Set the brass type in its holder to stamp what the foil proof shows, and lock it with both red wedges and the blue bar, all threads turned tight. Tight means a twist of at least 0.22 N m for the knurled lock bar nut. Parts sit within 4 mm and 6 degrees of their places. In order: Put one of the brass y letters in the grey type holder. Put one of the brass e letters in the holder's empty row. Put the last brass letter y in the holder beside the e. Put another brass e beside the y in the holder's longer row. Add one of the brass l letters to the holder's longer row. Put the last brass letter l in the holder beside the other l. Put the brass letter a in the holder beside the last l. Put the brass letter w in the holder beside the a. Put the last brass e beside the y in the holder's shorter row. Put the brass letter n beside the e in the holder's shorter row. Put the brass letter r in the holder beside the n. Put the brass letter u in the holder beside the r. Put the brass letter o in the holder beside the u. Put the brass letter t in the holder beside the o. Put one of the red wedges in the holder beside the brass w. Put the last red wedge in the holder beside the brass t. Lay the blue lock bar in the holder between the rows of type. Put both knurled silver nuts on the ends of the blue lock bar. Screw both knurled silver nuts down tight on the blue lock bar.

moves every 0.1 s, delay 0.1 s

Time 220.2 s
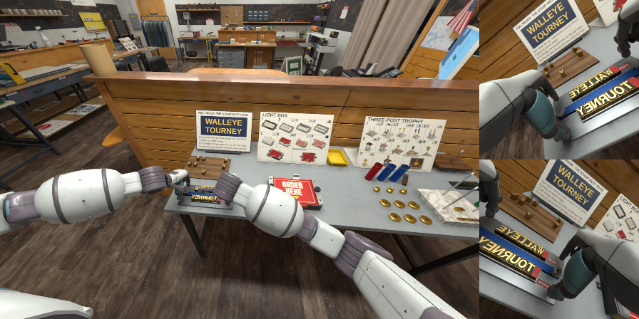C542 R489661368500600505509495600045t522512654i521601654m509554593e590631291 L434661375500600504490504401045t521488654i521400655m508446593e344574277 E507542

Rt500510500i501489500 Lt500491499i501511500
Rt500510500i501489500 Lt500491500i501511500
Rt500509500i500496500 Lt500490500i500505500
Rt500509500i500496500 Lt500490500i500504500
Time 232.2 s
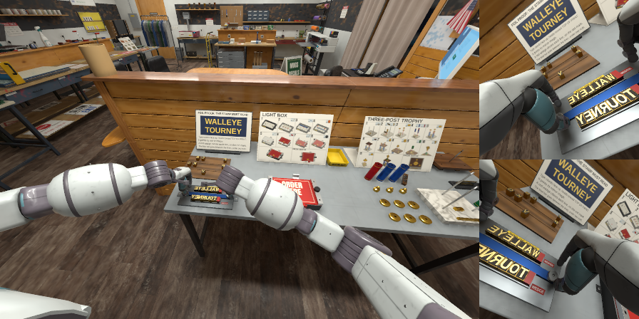C542 R490662372500600499509501600020t512527653i523582654m508554593e590629293 L435661378500600499491499400020t528472654i523419654m509446593e346576281 E507542

R482501483t512508500 L481502485t492493499
R491503469t511510500e503509489 L492502470t494492498
R506502472t503505499e514506488 L506501472t499498500
R518499487t499500500e517500492 L517498486t501500500
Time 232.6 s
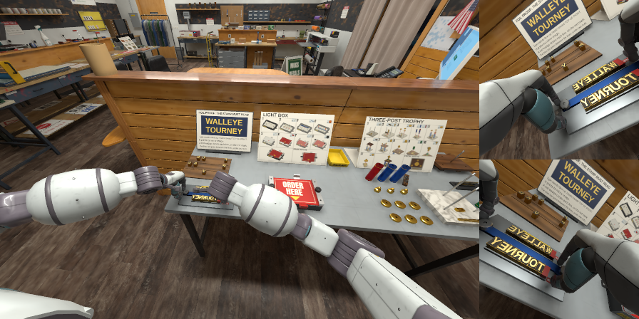C542 R485662364500600500509500600015t524533653i523584654m508554593e587631291 L430662370500600500491500400016t520467653i522414655m509446593e343572274 E507542

R525500495t497499500i499497500 L525499495i501505500
R528501499i498492499 L529499498t501501500i501510499
R522501514i499486498 L523500513i502516499
R508499530i500486498 L510499529i502518498e513508521
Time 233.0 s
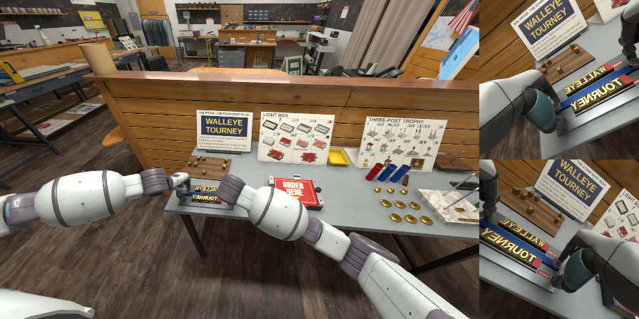C542 R492663363500600500508500600018t522533653i523589655m508554593e593631288 L437662369500600500492500400020t521467653i522409655m509446593e344575276 E507542

R492498528t500499500i500496499 L492499528i501506499
R481501513i500501500 L481502514i500498500
R477502500t501500500i500503501e484502508 L476503501
R477501497t508503500e483502507 L475502499i499496501
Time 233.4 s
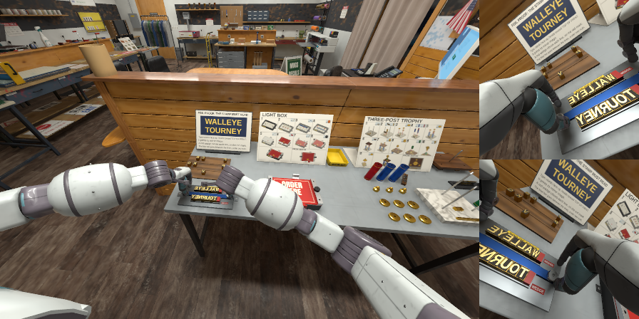C542 R490662372500600499509501600019t513528653i523582654m508554593e590629293 L435661378500600500491500400019t528471654i523419654m509446593e346576282 E507542

R482502500t511506500 L481503501t491494499
Rt510508500
Lt499499500
R502501499t500501500 Lt501500500
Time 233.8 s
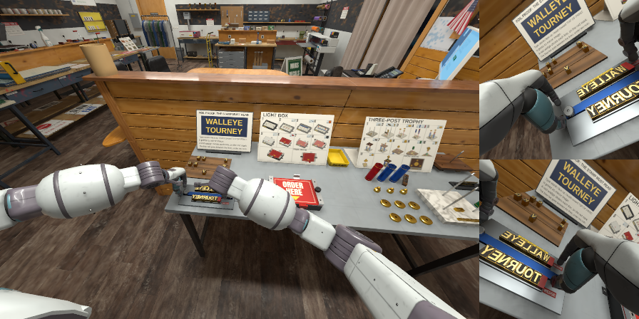C542 R485662372500600500509500600015t524533653i523584655m508554593e586629295 L430662378500600500491500400016t520467653i523416655m509446593e345573278 E507542

Rt497499500 Lt502501500
Rt496498500
R500500499
R500501499t497499500
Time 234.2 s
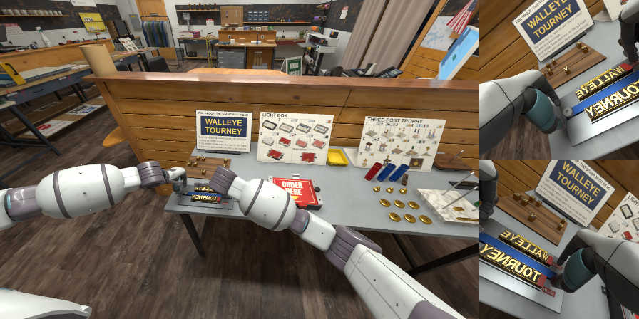C542 R484662372500600500509500600015t523533653i523584655m508554593e585629295 L429661378500600500491500400016t521468653i523416655m509446593e344573279 E507542

Rt498499500
Rt498499500
hold
hold
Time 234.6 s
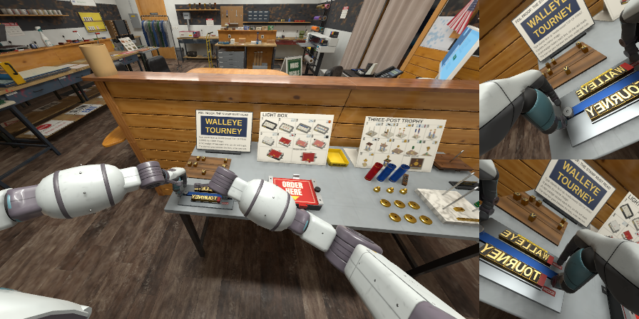C542 R485662371500600500509500600016t521532653i523584655m508554593e585629295 L429661378500600500491500400017t521468653i523416655m509446593e344573278 E507542

R500500483 L500500482
R501500468 L501500468
R508500472 L508500472
R516499488t501500500e517499493 L516499488
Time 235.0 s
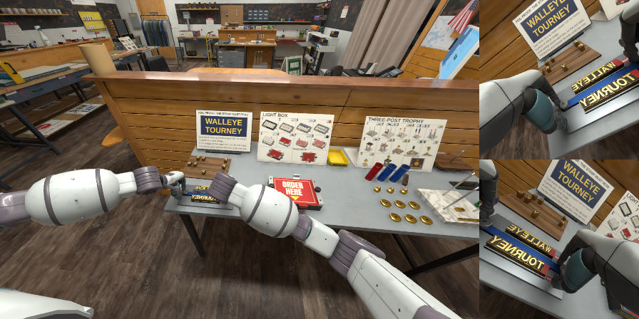C542 R485662363500600500509500600019t520532653i523589656m508554593e587631291 L430661370500600500491500400019t521468653i522412656m509446593e342572274 E507542

R524501496i499490498e521496495 L524501495i501508498
R528501499i497486497 L528501498i502513498
R522501513i498482497 L523500513i503517497
R508498530i501483497 L510499529i503518497
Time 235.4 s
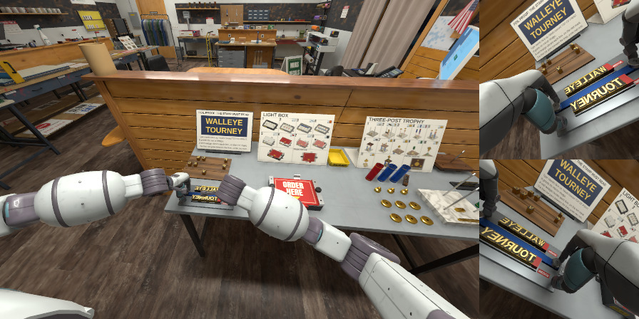C542 R493663362500600500508500600019t521532653i522588655m508554593e594630288 L437662369500600500492500400020t521468653i522410655m509446593e344575276 E507542

R492497529i500494499 L492498528i501505499
R480502514i499502501e484497511 L480503514i499497501e497492499
R477502504i499505501e483499509 L476502504
R478500500t507504500i499505501 L476501501t493496499i499496501
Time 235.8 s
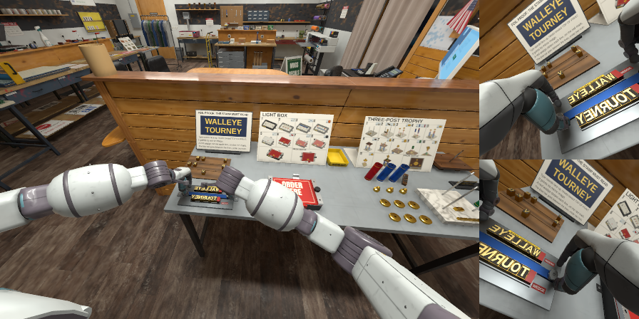C542 R490662372500600499509501600019t514527653i523580654m508554593e590629293 L435661378500600499491499400020t529473654i523419654m509446593e346576281 E507542

R483501483t510508500 L482502485t492492499
R492502468t510510499 L493503469t494492499
R506502472t503504499 L506501471t499498500
R517499487t499500500e518499492 L517498486t501501500
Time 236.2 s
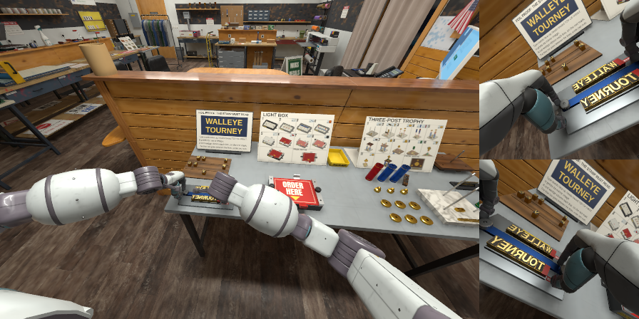C542 R485662363500600500509500600017t524534653i523587655m508554593e587631291 L430662370500600500491500400016t520466653i522414655m509446593e343572274 E507542

R525501495i500493499 L525499495
R528501499i499487498 L529500498i501510499
R521501513t499499500i500482497 L523500513i502516498
R508499530i500484497 L509499529i502517498
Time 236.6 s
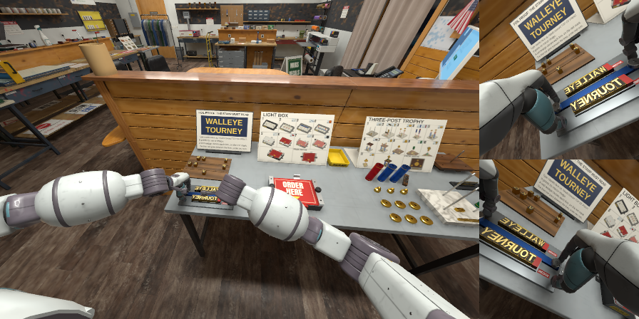C542 R493663363500600500508500600018t522533653i523588655m508554593e594631288 L437662369500600500492500400020t521467653i522409656m509446593e344575276 E507542

R492498528i500494499 L492498528i501505499e506500512
R481501514i499502501e484497512 L481502514i500498500
R477501504i499505501e483499509 L477502504
R478500500e483501507 L476502501i499497501
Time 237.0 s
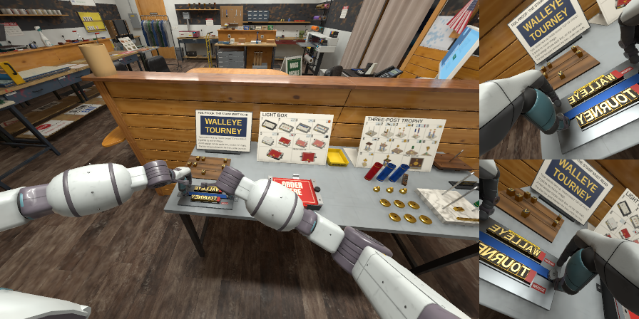C542 R490662372500600499509501600018t513528653i523580654m508554593e590629293 L435661378500600499491500400019t528472654i523419654m509446593e346576281 E507542

R482501483t511507500e490506497 L482503485t492493499
R491503468t512509500e502510488 L492505468t494492499
R505501472t504504500 L506501471t499498500
R517499487t499500500 L517498486
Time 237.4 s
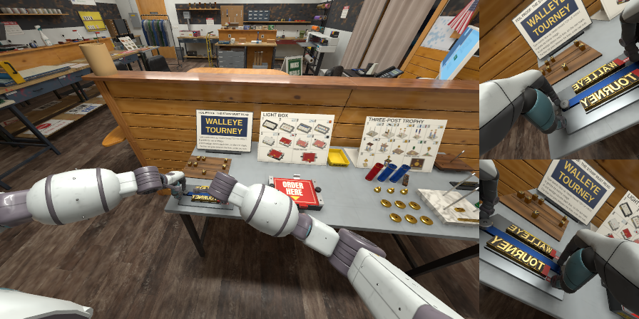C542 R485662363500600500509500600016t524533653i523586655m508554593e588631291 L430662370500600500491500400016t520466653i522414655m509446593e343572274 E507542

R525501495 L525499495t502502500i501505499
R529501499i499490499 L529500498i501510498
R526501515t499499500i497485498 L524500513i503516498
R512500529i499482498e498491512 L512499529i503518497
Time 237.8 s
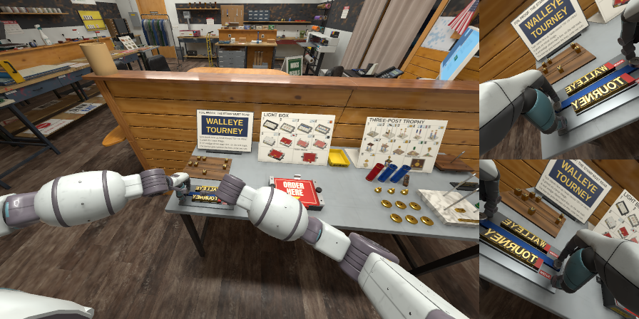C542 R493663363500600500508500600019t522533653i523591656m508554593e594631288 L437662369500600500492500400021t521468653i521407656m509446593e345574276 E507542

R494498527i499494499 L494498528i501507499
R481501513i500501500 L481502514i499498500
R475502503i499504500 L476503504i499496501
R477501500 L475502500t493497500
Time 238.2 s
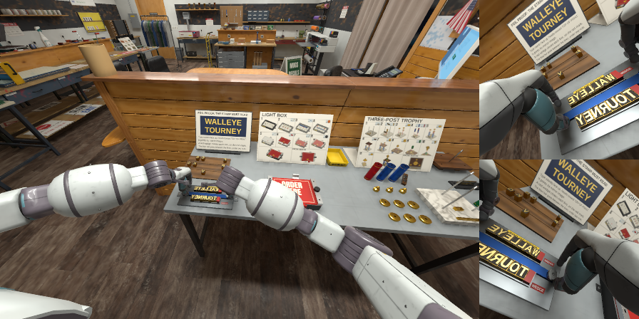C542 R490662372500600499509501600017t513530653i523581654m508554593e590628293 L435661378500600499491500400019t529471654i523419654m509446593e346577281 E507542

R482502483t511505500 L481502484
R492503468t512508500e503509489 L492503469t493492499i500499500
R505502472t504504500 L506502472t499498499
R517498487t500501500 L517498487t501500500e502502504
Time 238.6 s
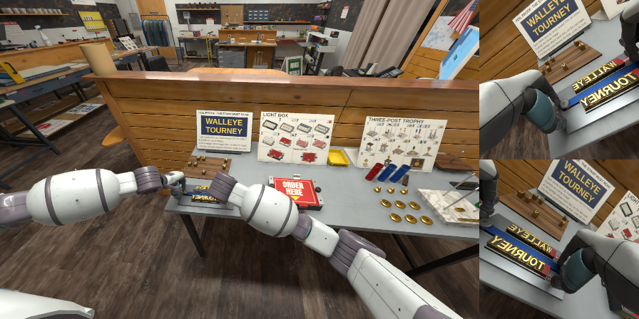C542 R485662363500600500509500600017t523533653i522587655m508554593e588631291 L430662370500600500492500400017t520467653i522414655m509446593e343572274 E507542

R525500495t498499500i500493499 L525499494e507507511
R528501498i499488499 L529499497i501509499
R523501513t498499500i499483498 L523499513i502516498
R509500529i501484498 L511500529i503518498
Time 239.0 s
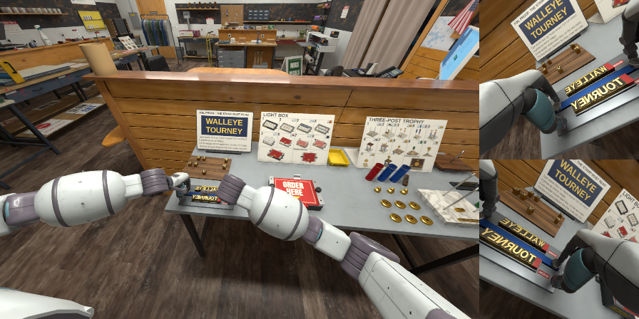C542 R493663363500600500508500600018t522533653i522589656m508554593e594630289 L437662369500600500492500400020t521468653i522408655m509446593e344574276 E507542

R493498529t499500500i500495499e488493516 L493499529i501506499
R481501514i500502500 L481502514i499498501
R476502503i499505501 L476502504i499496501
R478501501501499500500t508502501 L476501502501499500500t494496499
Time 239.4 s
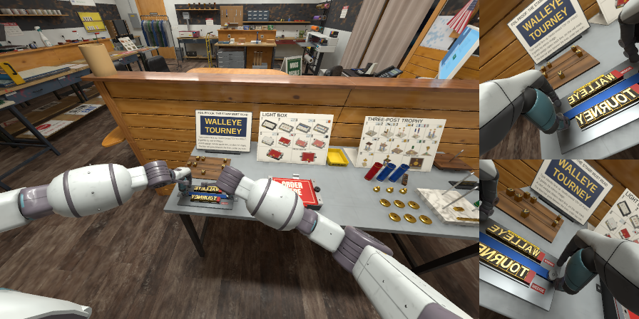C542 R490662372500600499509501600017t512530653i523581654m508554593e590628293 L435661378500600499491499400020t529472654i523418655m509446593e346576281 E507542

R485501494501494500500t512504501 L484502496501495501500
R496503489500489500500t514508500i500501500 L496504490500489500500t491492498
R507504490500485500500t509508499 L508504490500484500500
R512501495500482501500t501502500e531489496 L512500494500482501500t500499500e509512511
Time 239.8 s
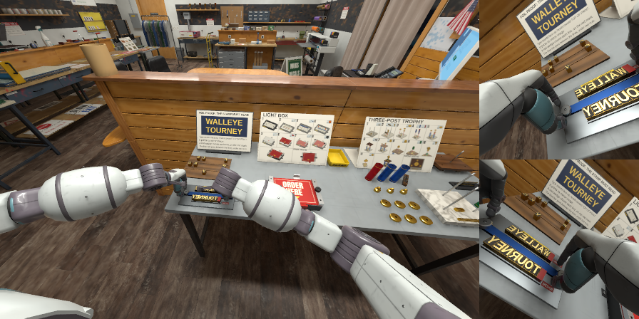C542 R487663369501600500498500600015t523533653i523583655m508554593e590628293 L431662375501600500502500400016t520467653i523417655m509446593e345575278 E507542

R511500498500480501500t498499500e529486499 L511499497500481501500t502501501e512513514
R506500499500481501500t496498500e524486500 L506500499500481501500e512513513
R501502499499483501500 L502503499500483500500
R499501501499487501500 L499502500500486501500
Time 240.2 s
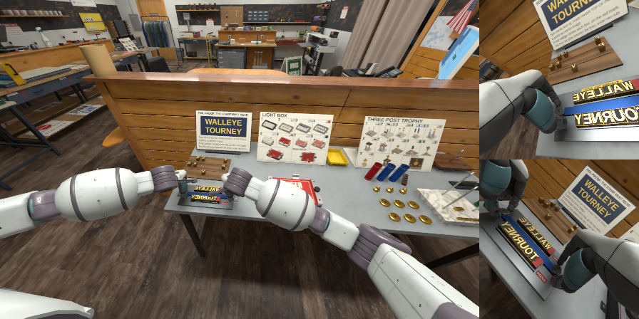C542 R489663368501600501472500596015t522533653i523583655m508554593e599624293 L433662375500600500528500404016t521468653i523417655m509446593e348580283 E507542

R500500501500492501500 L499501500500492501500
R501500500
hold
hold
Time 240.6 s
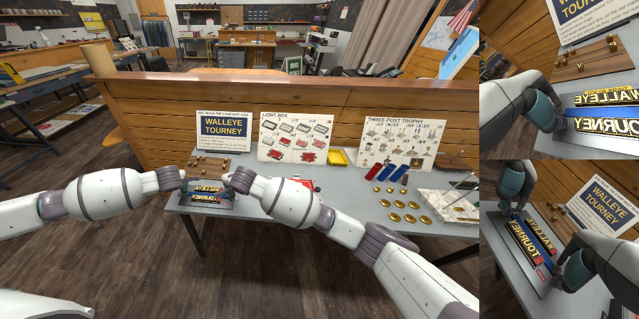C542 R489663368500600500463500593016t521532653i523583655m508554593e603622293 L434662375500600500537500407016t521468653i523417655m509446593e350583285 E507542

hold
hold
R499500501 L500501500
R499500502 L500501501
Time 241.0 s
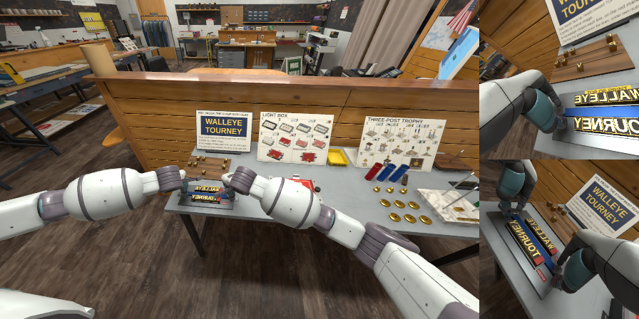C542 R489663368500600500463500593016t521532653i523583655m508554593e603622293 L434662375500600500537500407016t521468653i523417655m509446593e351583285 E507542

hold
hold
hold
Lt500496500i500504500
Lt500494500i501505500
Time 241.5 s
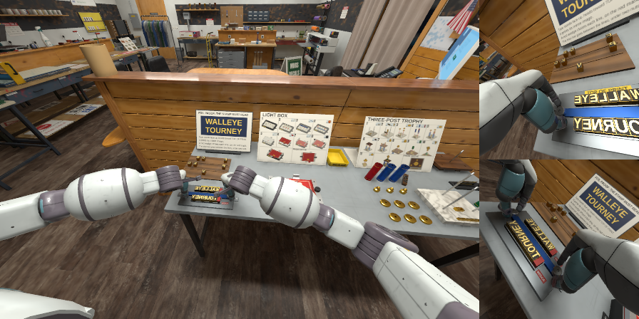C542 R489663369500600500463500593016t521532653i523583655m508554593e603622294 L434662375500600500537500407016t521467653i523417655m509446593e351583285 E507542

Lt500494500i501506500
L499500500t500500499i501506500
Lt500494499i500505499
Lt502480494i503518494m500500497
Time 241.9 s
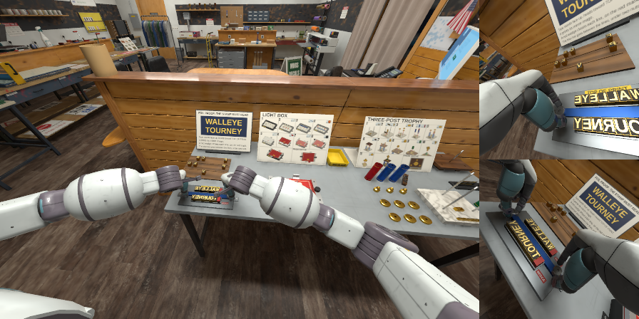C542 R489663369500600500463500593016t521532653i523583655m508554593e603622294 L433662375500600500537500407011t521465653i524422655m509446593e351583285 E507542

Lt503466488i505529487m500501496
Lt504461485i506534485
L500500500500503500500m500500496
L500500500500509500500t504462485m500500496
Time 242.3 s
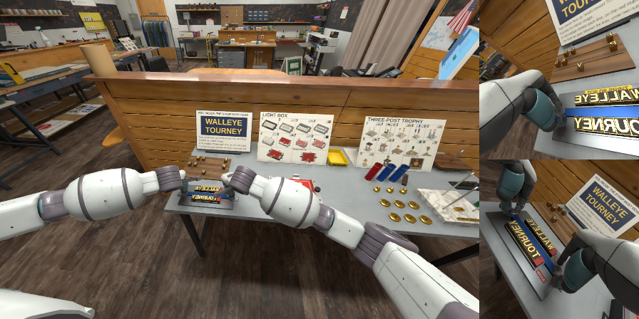C542 R489663369500600500463500593016t521532653i523583655m508554593e603622294 L433662375500600500537500407008t522463653i524424654m509446589e351583285 E507542

L500500500500514500500m500500496
L500500500500517499500m500500496
L500500501500517499500
L500500501500517499500i504534484m500500496
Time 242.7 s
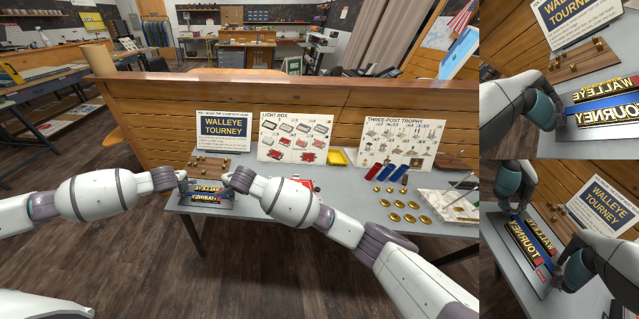C542 R489663369500600500463500593016t521532653i523583655m508554593e603622294 L433662375500600500518500402007t523462653i526423655m509446584e348580282 E507542

L500500501500517500500
L499500501500517500500m500499497
L500500501500515499500
L500500501500511499500
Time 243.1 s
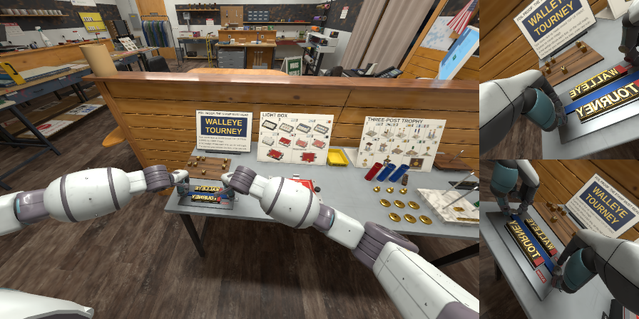C542 R489663369500600500463500593016t521532653i523583655m508554593e603622294 L433662375499600500495500400007t525462653i524424655m509446580e345577280 E507542

L500500501500507499500t500463485m500499498
L500500500500506499500
L500500500500506499500
L500500501500506500500
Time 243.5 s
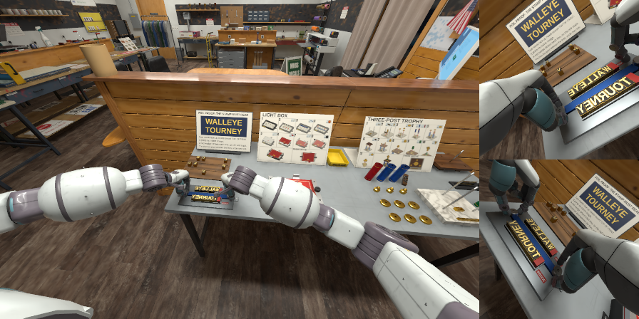C542 R489663369500600500463500593016t521532653i523583655m508554593e603622294 L434662375500600500485500401008t526462653i524424655m509444578e344575278 E507542

L500500501500506500500t498464485
L500500500500506500500
L500500500500506500500
L500500501500506500500
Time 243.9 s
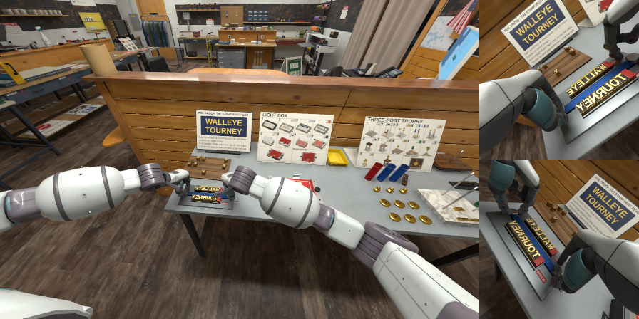C542 R489663369500600500463500593016t521532653i523583655m508554593e603622294 L433662375500600500477500403008t526462653i524424655m509444578e344574278 E507542

L500500501500506499500
L500500501500506499500
L500500501500506500500e499494502
L501500501500506500500t496464485
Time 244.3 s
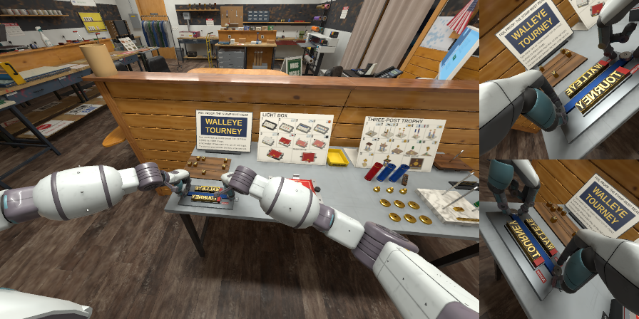C542 R489663369500600500463500593016t521532653i523583655m508554593e603622294 L433662375500600500470500405008t526462653i524424655m509444578e343573277 E507542

L501500501500506500500
L500500500500506500500
L500500500500506500500
L500500500499506500500
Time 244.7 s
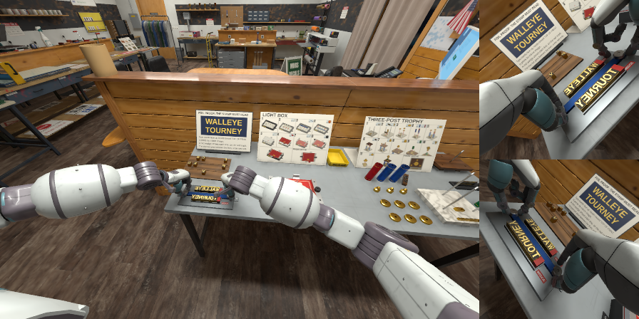C542 R489663369500600500463500593016t521532653i523583655m508554593e603622294 L434662375500600501463501407008t526462653i524423655m509444578e343571277 E507542

L500500500499507500500
L500500500500507500500t494464485i506535484
L500500500500506499500
L500500500500499500500
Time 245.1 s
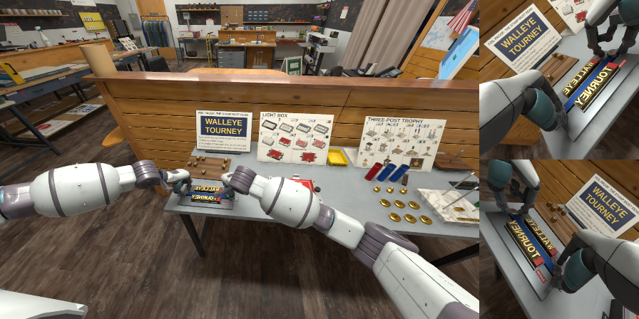C542 R489663369500600500463500593016t521532653i523583655m508554593e603622294 L433662375500600500455500410008t526462653i524423655m509444578e343570278 E507542

hold
hold
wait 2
Rt500502500i500497500 Lt496475491i504526490
Rt500505500i500495500 Lt498492498i501508498
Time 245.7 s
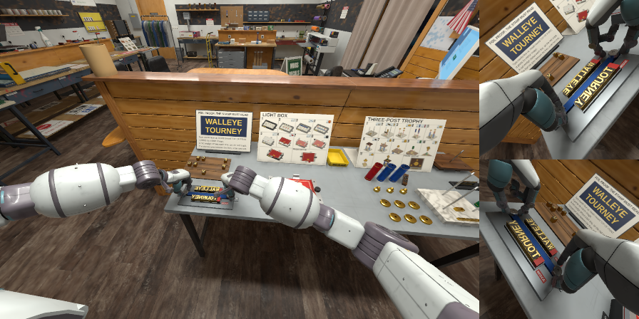C542 R489663369500600500463500593016t521532653i523583655m508554593e603622294 L434662375500600500458500409008t526462653i524423655m509444578e343570278 E507542

R499500500i500494500 Lt500501500i501500500
Rt500499500i501494500 Li501499500
Ri501494500 Lt499500500
Rt500502499i500498499 Lt499500500i500500499
